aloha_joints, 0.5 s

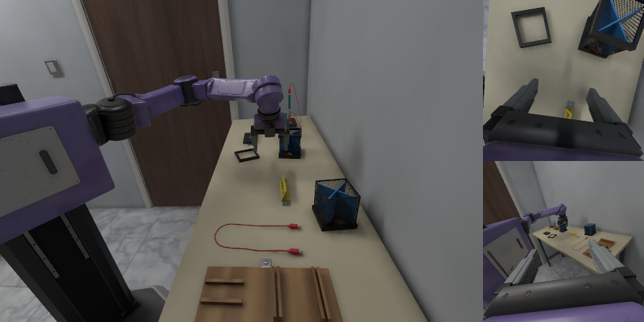R joints 149 104 43 132 2 -68 133, 352 -173 301, 2 100 -7, 100 -3 -4, 94. L joints 75 104 106 104 35 126 79, 334 613 107, -17 26 -95, 83 55 0, 94. Torso joints 665. Base. Camera 749 7 444, -60 65 -47, 76 64 -9
[1.314, 1.807, 1.853, 1.811, 0.604, 2.191, 1.374, 1.00, 2.592, 1.818, 0.750, 2.307, 0.029, -1.195, 2.319, 1.00, 0.665, 0.000, 0.000, 0.000]

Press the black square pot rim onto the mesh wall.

[1.365, 2.150, 1.660, 1.901, 0.727, 2.024, 1.559, 1.00, 2.593, 1.817, 0.752, 2.307, 0.029, -1.193, 2.321, 1.00, 0.664, 0.000, 0.000, 0.000]
